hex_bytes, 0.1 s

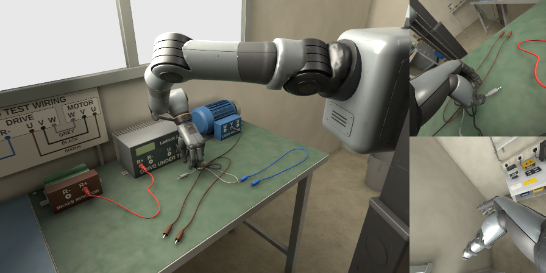R 687 1 1030, -62 39 68, 78 32 54, 96, tips 17 -13 122, 29 106 123, 6 107 125, -18 107 121. L -73 510 799, -9 100 -2, -64 -4 77, 27, tips 17 -25 124, 25 -68 125, 6 -69 125, -13 -40 67. Base. Camera 566, -2 46 89, 100 3 0

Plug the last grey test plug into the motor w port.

80080080080080080000080080080080080080080080080080080080081A7FE82A800800800D488007C07F380081A8008008267F38028007E5800800800
